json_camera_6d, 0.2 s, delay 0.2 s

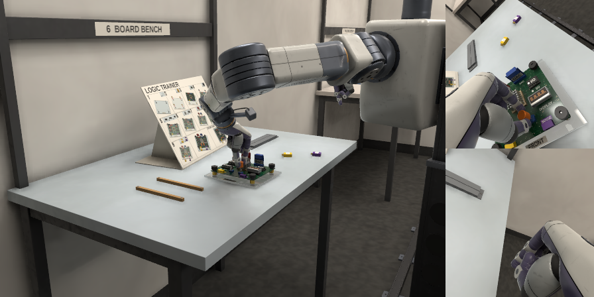R 480 -188 1678, 1 96 27, -64 -20 74, 0, tips 21 44 80, 17 48 125, 6 44 74, -10 40 66, -23 39 60. L 54 41 1249, 1 96 26, -57 22 -79, 3, tips 15 -35 125, 16 -60 126, 6 -45 63, -10 -43 56, -22 -42 51. Base. Camera 433, 0 -96 -27
{"right": {"position": [0.480, -0.188, 1.678], "rotation": [-0.768, 0.174, -0.616, -0.640, -0.200, 0.742], "gripper": 0.000, "thumb": [0.021, 0.044, 0.080], "index": [0.017, 0.048, 0.125], "middle": [0.006, 0.044, 0.074], "ring": [-0.010, 0.040, 0.066], "little": [-0.023, 0.039, 0.060]}, "left": {"position": [0.054, 0.041, 1.249], "rotation": [0.823, 0.143, -0.549, -0.567, 0.220, -0.793], "gripper": 0.003, "thumb": [0.015, -0.035, 0.125], "index": [0.016, -0.060, 0.126], "middle": [0.006, -0.045, 0.063], "ring": [-0.010, -0.043, 0.056], "little": [-0.022, -0.042, 0.051]}, "base": [0.000, 0.000, 0.000]}

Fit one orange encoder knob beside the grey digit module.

{"right": {"position": [0.480, -0.188, 1.677], "rotation": [-0.768, 0.174, -0.616, -0.640, -0.200, 0.742], "gripper": 0.000, "thumb": [0.021, 0.044, 0.080], "index": [0.017, 0.048, 0.125], "middle": [0.006, 0.044, 0.075], "ring": [-0.010, 0.040, 0.067], "little": [-0.023, 0.038, 0.060]}, "left": {"position": [0.053, 0.050, 1.251], "rotation": [0.823, 0.144, -0.549, -0.568, 0.214, -0.795], "gripper": 0.000, "thumb": [0.017, -0.047, 0.121], "index": [0.017, -0.048, 0.121], "middle": [0.006, -0.045, 0.063], "ring": [-0.010, -0.044, 0.055], "little": [-0.021, -0.042, 0.051]}, "base": [0.000, 0.000, 0.000]}
